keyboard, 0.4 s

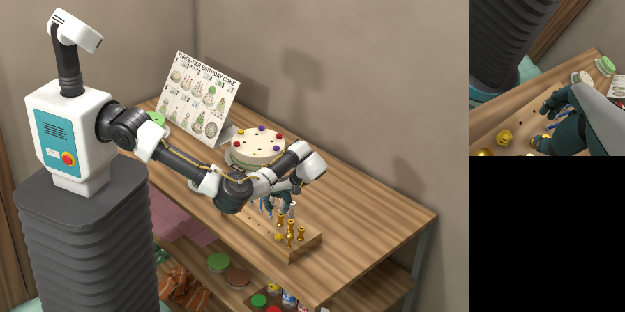R 145 1291 1563, -1 100 1, -91 -1 42, 32, tips 15 24 125, 24 70 126, 6 70 125, -10 40 66, -21 39 59. Base. Camera 1443, 0 57 82, 100 0 0

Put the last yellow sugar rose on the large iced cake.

> d8 f8 s31 q5 x1
